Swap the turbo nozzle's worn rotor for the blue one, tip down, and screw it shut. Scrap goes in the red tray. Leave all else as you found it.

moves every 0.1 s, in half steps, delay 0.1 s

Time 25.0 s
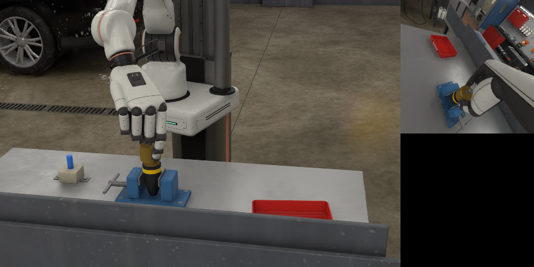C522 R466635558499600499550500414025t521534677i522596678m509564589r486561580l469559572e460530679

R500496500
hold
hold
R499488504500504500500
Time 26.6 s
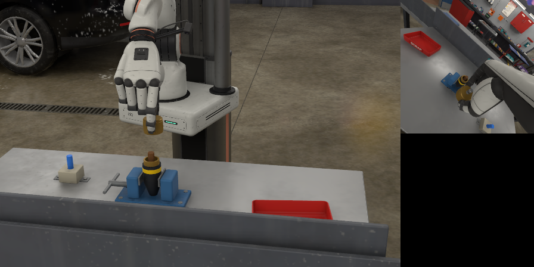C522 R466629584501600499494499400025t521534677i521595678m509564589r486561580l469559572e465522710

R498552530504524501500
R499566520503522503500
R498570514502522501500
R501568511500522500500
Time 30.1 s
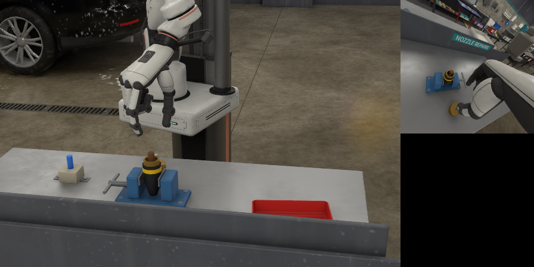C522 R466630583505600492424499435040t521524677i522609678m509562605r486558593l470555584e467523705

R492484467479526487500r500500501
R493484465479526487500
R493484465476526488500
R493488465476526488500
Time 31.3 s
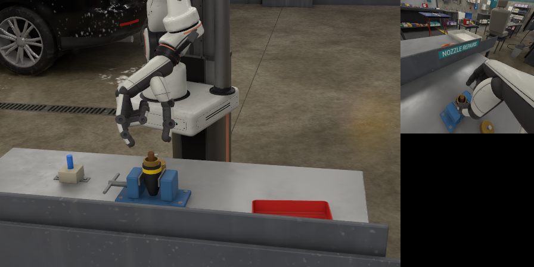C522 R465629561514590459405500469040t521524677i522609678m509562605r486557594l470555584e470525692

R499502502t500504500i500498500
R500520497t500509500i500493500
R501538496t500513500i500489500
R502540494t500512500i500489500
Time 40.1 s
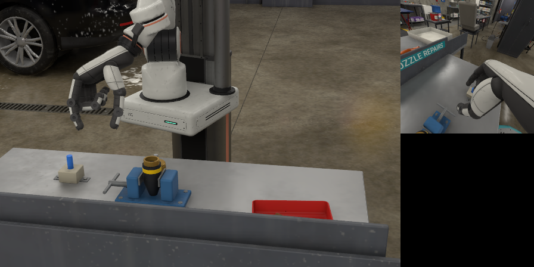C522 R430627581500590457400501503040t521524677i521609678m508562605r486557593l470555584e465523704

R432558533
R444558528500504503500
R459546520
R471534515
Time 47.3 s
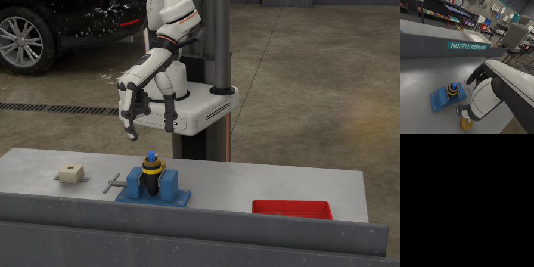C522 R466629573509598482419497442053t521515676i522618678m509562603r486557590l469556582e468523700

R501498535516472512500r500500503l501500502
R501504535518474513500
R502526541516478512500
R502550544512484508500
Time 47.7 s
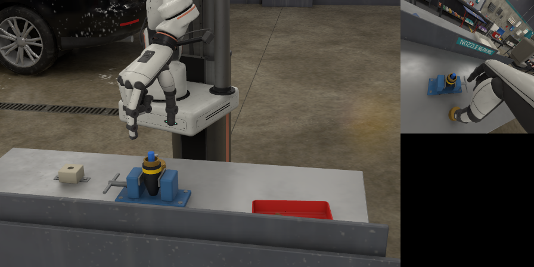C522 R466630581502600495432498427067t521505676i521627678m509561605r486557593l470556584e467523704

R500564543506490502500
R500564534
R498554527
R499538520
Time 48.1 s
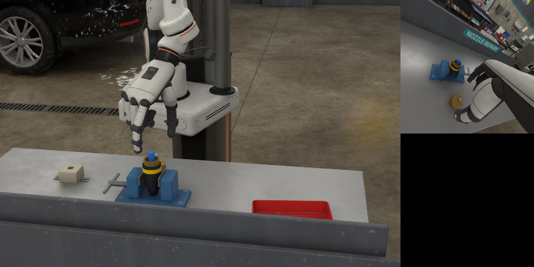C522 R466644590500600500437500422068t521505676i521627678m509561605r486558594l470556584e467523704

R498518511
hold
R499498502
hold
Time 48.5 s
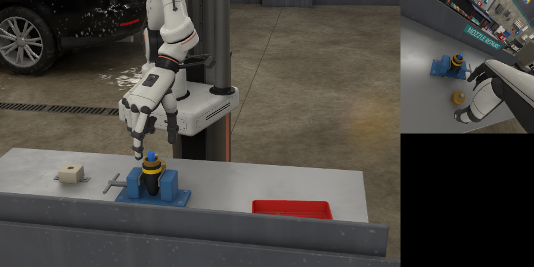C522 R466647592500600499437500423068t521505676i521627678m509561605r486558594l470556584e468523703

hold
hold
R499520502t500503500
R496540502t500509500i500495500
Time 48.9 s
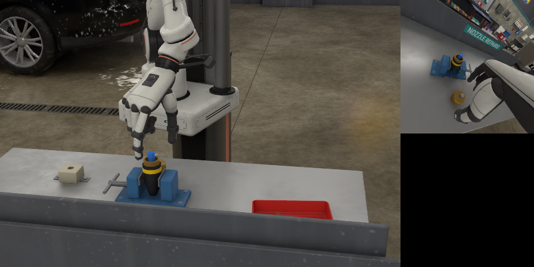C522 R466648591500600499437500423068t521505676i521627678m509561605r486558594l470556584e468523703

R494554500t500514500i500489500
R494554500t500513500i500489500
R496544502t500511500i500489500
R497528503t500510500i500489500
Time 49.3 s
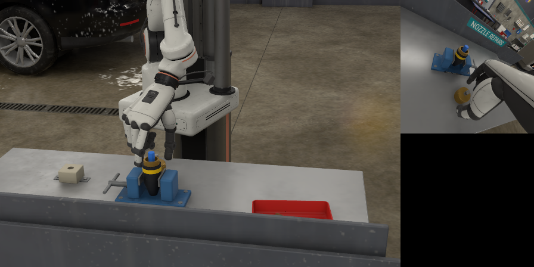C522 R466659591501600500437500422048t521520676i521616678m509561605r486558594l470556584e469524696

R500514503t500509500i500488500
Rt500508500i500487500
R499498502t500509500i500487499
Rt500509500i500494499
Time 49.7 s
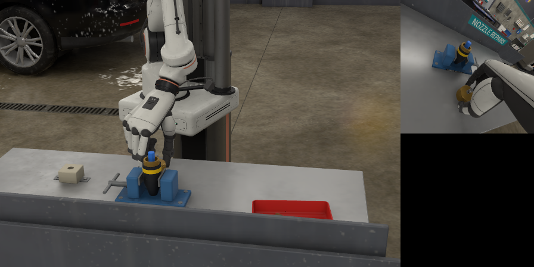C522 R466662591500600500437500422029t521530676i521601678m509561605r486558594l470556584e469525693

Rt500497500i500498500
Rt501508498i501489498m500501498r500500499l500500499
Rt502519495i503477494m500500496r500500496l500500496
Rt503530492i504470491m500500495l501501496
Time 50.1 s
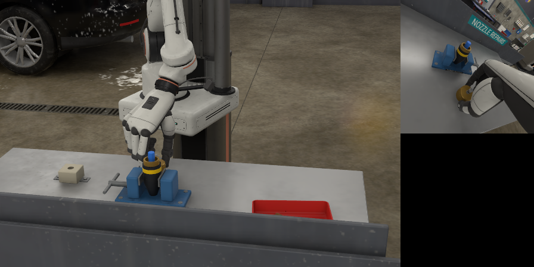C522 R466662591500600500437500423026t521532676i522597678m509562604r486557593l470556584e469525693

Ri504472491m500500495r500500496l501501496
Rt502529492i504471491m500500495r500500496l501501496
Rm500500496r500501496
Rm500500496r500501496l500501497
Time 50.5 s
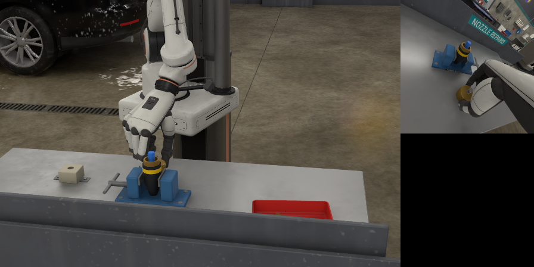C522 R466662591500600500437500423024t521533676i522596678m509562597r486557587l470557578e469525693

R499496502m500500496r500501496l500501497
Rm500500496r500501496l500501497
Rm500501496r500501496l500501497
hold
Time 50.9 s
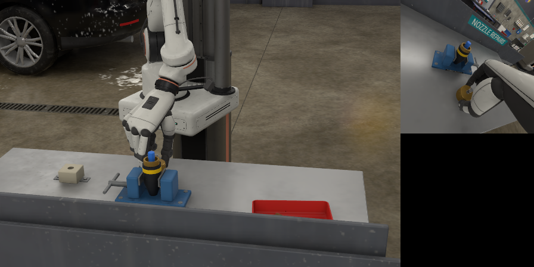C522 R466662591500600500437500422024t521534676i522596678m509562592r486559582l469558574e469525693

Rt503529492m500502498r499502498l500501498
hold
R499488502
R499470502
R498450499
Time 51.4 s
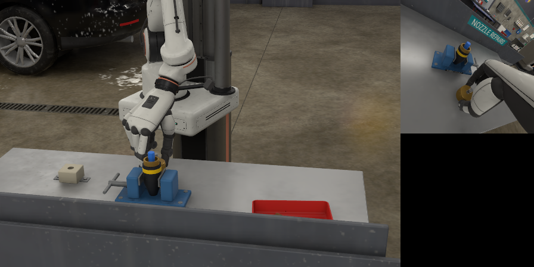C522 R466661591500600500437500423025t521534676i522596678m509564590r485560580l469560572e469525693

R500432494
R499420483
R501412469502500501500
R500410460
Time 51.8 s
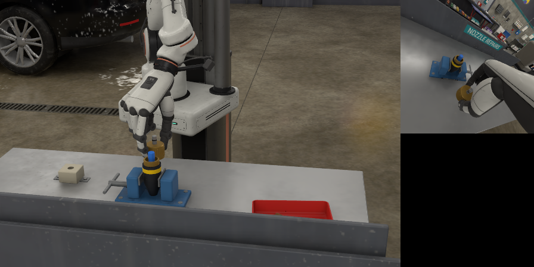C522 R466646588500600499437499423025t521534676i521596678m509564590r485560580l469560572e468523701

R500410457
R499424449501492498500
R499448433500482500500
R500470421498474499500
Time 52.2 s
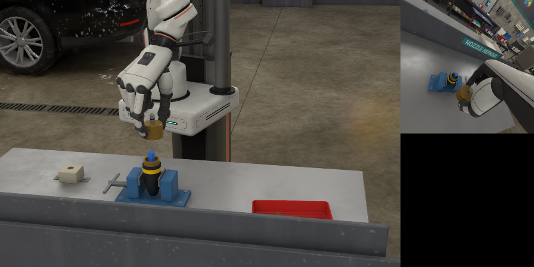C522 R466629578500600501440500420025t521534676i521596678m509564589r485560580l469560572e468523701

R501488419498470499500
R496504431497472500500
R497518445497476500500
R498526466496484499500
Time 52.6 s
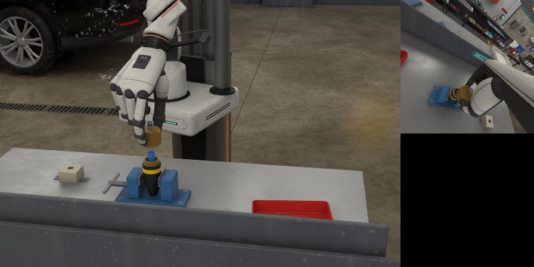C522 R466628561500600501457501410025t521534676i521596678m509564589r485560580l469560572e468526690

R499530486
R500522500
R499510504
hold
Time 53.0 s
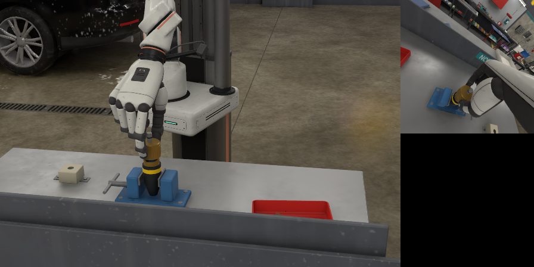C522 R466634557500600500462500407025t521534676i521596678m509564589r485560580l469560572e467528685

hold
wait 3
R502498504
hold
hold
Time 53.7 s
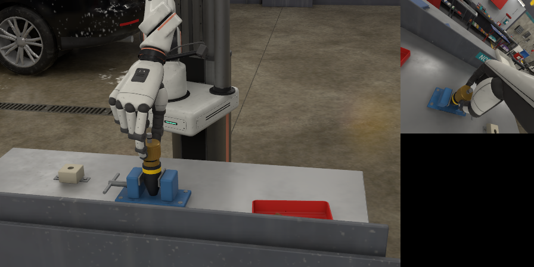C522 R466634558500600500462500408025t521534676i521596678m509564589r485560580l469560572e467528685

hold
R499502504
R499506504
R499508504
R499508504
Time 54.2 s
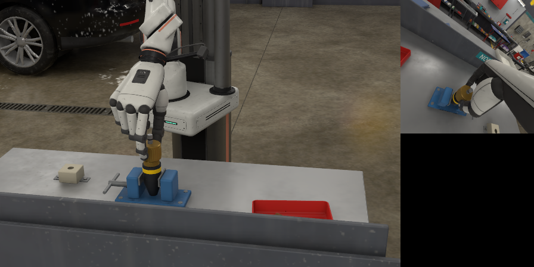C522 R466635558500600500462500408025t521534676i521596678m509564589r485560580l469560572e467528685

R499508504
R499506502500504500500
R500502503500528500500
R499500504500552500500
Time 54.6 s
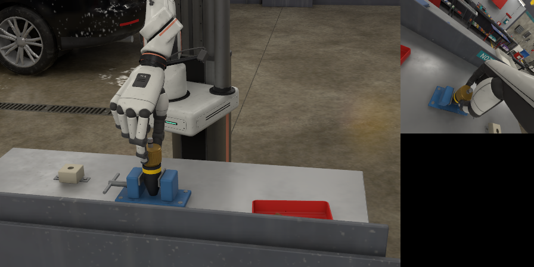C522 R466637558500600500461500408025t521533676i522596678m509564589r485560580l469560572e467528684

R499500504502568501500
R499502504502578501500
R499502504502584501500
R498502506503584500500
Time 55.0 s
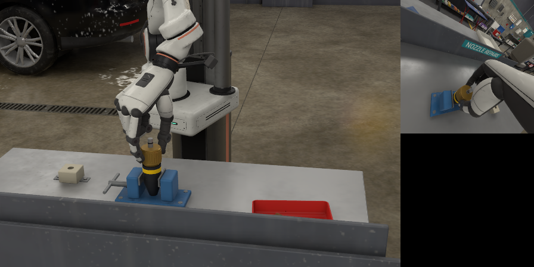C522 R466637558501600499423500436025t521533676i522596678m509564589r485560580l469560572e472531677

R500502506503566500500
R500502506502532501500
hold
R499502504503500500500
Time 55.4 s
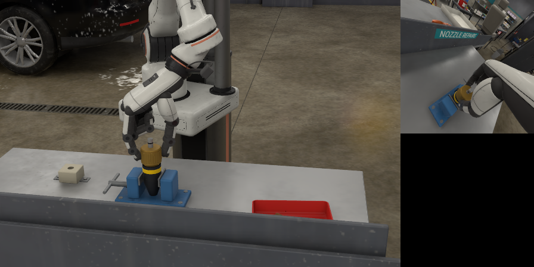C522 R466637558500600499403500476025t521533676i522596678m509564589r485560580l469560572e476538667

hold
hold
Rt502515497i502485497
R499500504500498500500t499500500i500499500
Rt500499500i500501500
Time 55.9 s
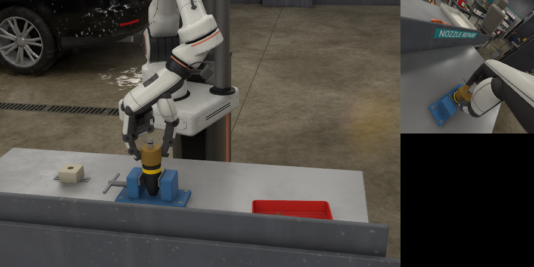C522 R466637558500600500403500476025t521533676i522596678m509564589r485560580l469560572e476538667

R499500504t500499500i500501500
R497496503t500499500i500502500
R494490500t500498500i500502500
R489488501500502500500t500492500i500510500m500499506r500499502l501498504
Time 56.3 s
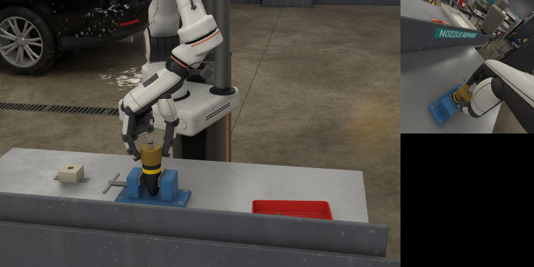C522 R466637558500600500403500476029t521530676i522598678m509564589r485560580l469560572e476538667

R482490503t501486500i500514500m500499508r500497509l500498504
R475492502t501480499i500518500m500500508l501497508
R469494499t501479499i500517500m500500508r500499504l500499505
R468496491t500491500m500499507r500500503l501500504
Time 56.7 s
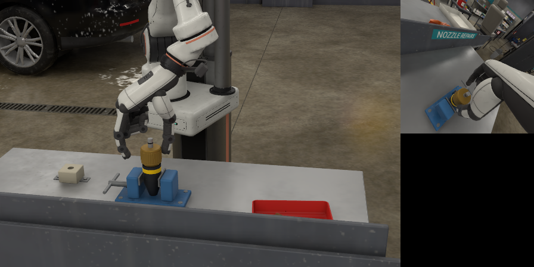C522 R462635558500600500403500476051t522516676i521613678m509563597r486558587l469557577e475537667

R472498484t499500501m500499506r500500503l501500502
R482498472500496500500r500499504l501500502
R486498461500494500500t502510501r500500503l500500502
R476500461499492502500t503514501r500500503l500500502
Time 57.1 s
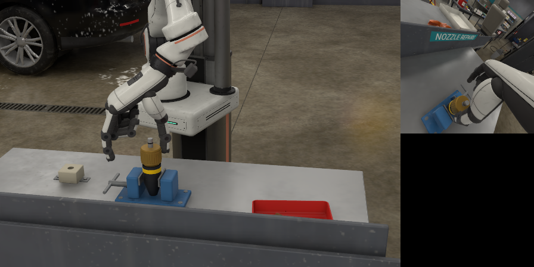C522 R458635555501600500403501475074t519498676i521624678m509562605r486557591l469556582e473539665

R465500473499492502500t502517501
R458500493499492502500t498519501l501499501
R457498510499492502500t493517500l501499501
R468498528499490502500t489510500
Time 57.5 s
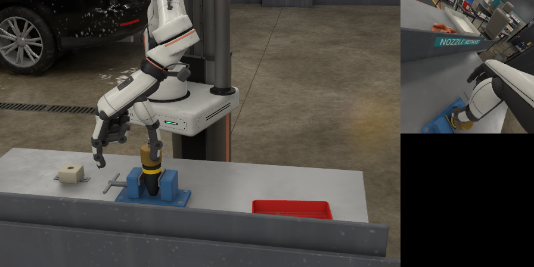C522 R452635548500600501404500470063t530509677i521624678m509562605r486557594l469556584e471541661

R480500541500490500500t486504500
R499500544500490500500t489496500
R514502539500490500500t492491500
R529500528499490502500t496487499
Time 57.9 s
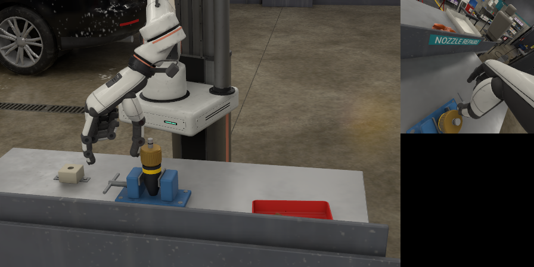C522 R447635554500600500406501465048t519524677i521624678m509562605r486557594l470555584e469537668

R538500514499490502500t500484500
R544500495500492500500t504484500
R541500477500494500500t507486500
R531498464500494500500t511493500
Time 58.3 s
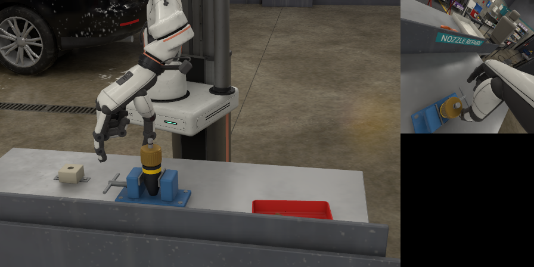C522 R453636557500600500409500458062t508510675i521624678m509562605r486557594l470555584e470534671

R515496455500494500500t515500501
R494498455498494499500t517505501
R476498461497494500500t513510501
R463498479498494499500t504512501
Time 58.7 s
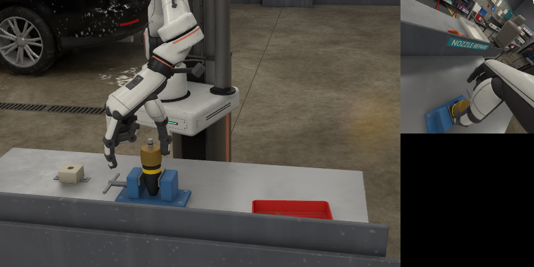C522 R459636549500600501412500453075t524497676i521624678m509562605r486557594l470555584e472538666

R461498496498492499500t498511501
R464498514499492502500t495510501
R470500529499490502500t493506500
R483502541500490500500t490500500
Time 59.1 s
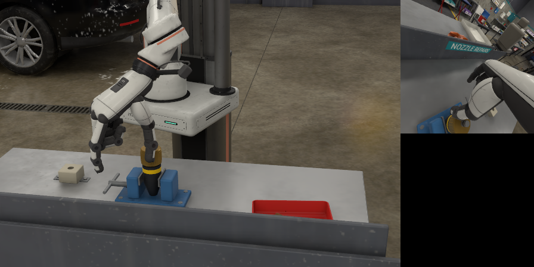C522 R451635546500600500414500450060t536512677i521624678m509562605r486557594l470555584e469538665

R498502546500490500500t487494500
R519504540500488500500t485487500
R535504530502488501500t485481499
R546504514500490503500t492478499
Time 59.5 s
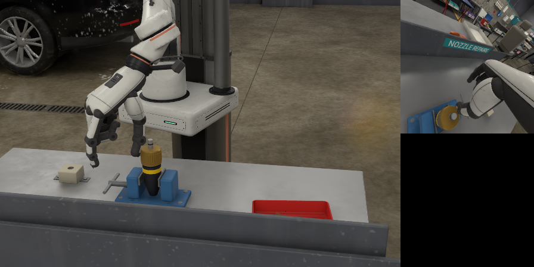C522 R449635553501600500417501444047t522525676i521624678m509562605r486557594l470555584e468534672

R551504493499492502500t501479500
R542500476500494500500t506488500
R529498464500494500500t509496501
R511498457498494499500t513502501
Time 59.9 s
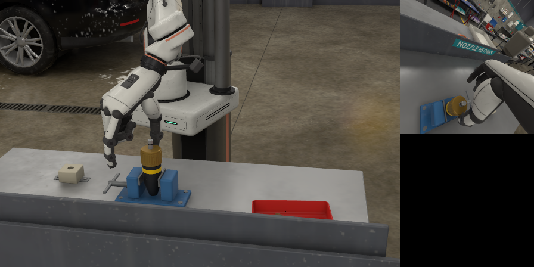C522 R458636553500600500421500439073t508499675i521624678m509562605r486557594l470555584e470534672

R495498456498494499500t515508502
R476500466500492500500t509512501
R463498481497492500500t502514501
R459498502497492500500t496514501
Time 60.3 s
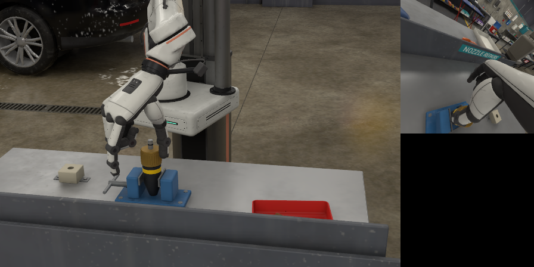C522 R459636544500600501424501435075t529497676i521624678m509562605r486557594l470555584e470538666

R460498519499490502500t493512501
R468500534499490502500
R481504544500488500500t487498500
R503504545500488500500t484491500
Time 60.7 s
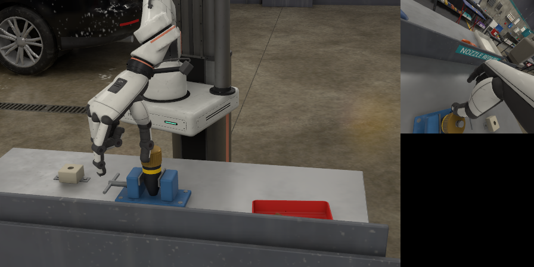C522 R451636545500600500427500431051t535520677i521624678m509562605r486557594l470555584e467536669

R523504541502490501500t484484499
R539504526502490501500t490480499
R549504508500490500500t498480499
R547502488500492500500t504487500
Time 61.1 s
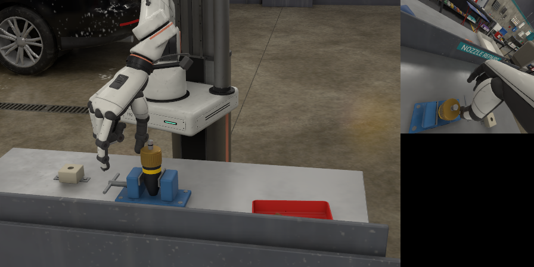C522 R453636552500600500433500426058t510514675i521624678m509562605r486557594l470555584e467532675

R541498474500494500500t508494501
R527498463498494499500t511500501
R512498455497494500500t514506502
R488498458497494500500t514512502
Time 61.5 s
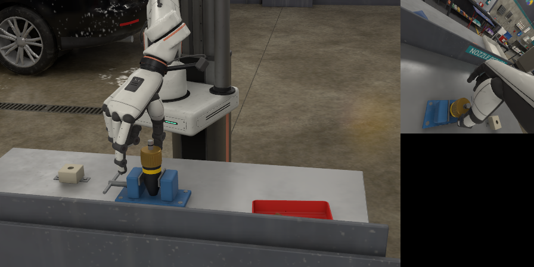C522 R462637548500600501438501422078t511493675i521624678m509562605r486557594l470555584e469534672

R472500468497492500500t506515501
R461498487498492499500t500516500
R457498500500490500500t494515500
R450498494499490502500t488512500
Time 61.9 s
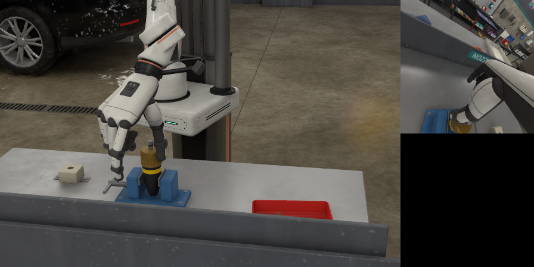C522 R459637541501600501441501419069t535503676i521624678m509562605r486557594l470555584e468537668

R448504490499488502500t483505501
R453504512497488500500t487499500
R465500544497490500500t496495501
R489496567497492500500t500494500
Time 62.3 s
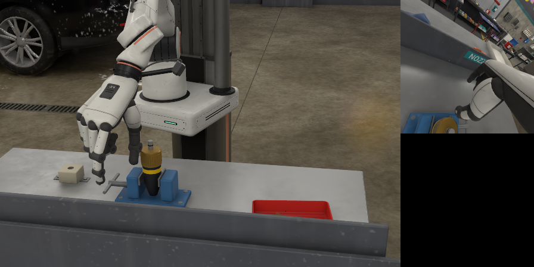C522 R449637540500600501446501416057t521515676i521624678m509562605r486557594l470555584e464537668

R514498573500492500500
R542500565502492501500
R561500552502492501500
R578502533501492498500t500499500
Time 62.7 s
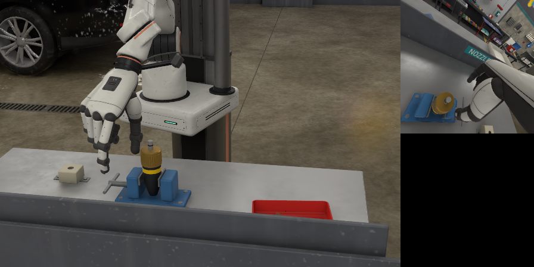C522 R451637554500600499452499412063t521509676i521624678m509562605r486557594l470555584e464530680

R582502512501494498500
R551502502
R518500500
hold
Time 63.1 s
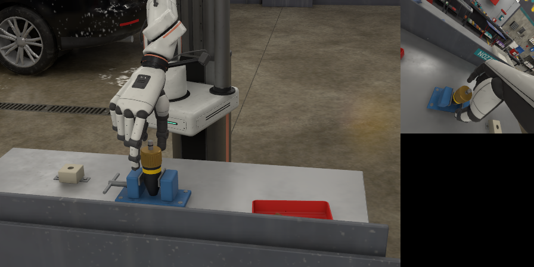C522 R466638558499600499456499410064t521508676i521624678m509562605r486557594l470555584e468529683

R499498502
hold
hold
Rt500507500i500495500
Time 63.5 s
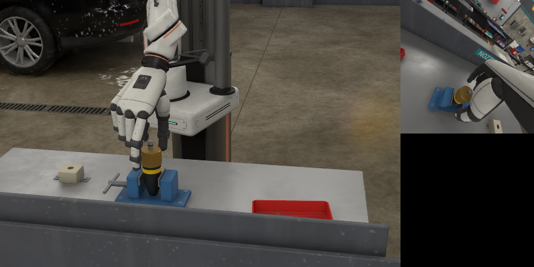C522 R466638558500600500455500410064t521508676i521624678m509562605r486557594l470555584e468529683

Rt500512500i500489500
Rt500513500i500488500
Rt500511500i500488500
Rt500510500i500488500
